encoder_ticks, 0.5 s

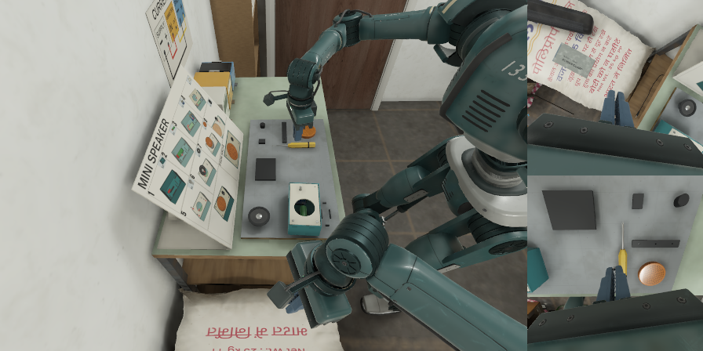R joints 71 34 -78 99 -105 94 50, 456 -126 899, 0 -1 -100, 23 -97 0, 4. L joints 74 70 -72 109 -111 82 56, 488 369 972, 33 10 -94, 31 -95 0, 4. Torso joints 401. Base. Camera 517 496 1489, 5 -62 -78, -100 -4 -3
2861,2431,1156,3179,854,3115,2621,4,2889,2848,1223,3287,785,2984,2685,4,401,0,0,2048

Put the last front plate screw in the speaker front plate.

2898,2213,1148,3132,862,3165,2753,0,2889,2848,1224,3287,785,2984,2685,7,401,0,0,2048
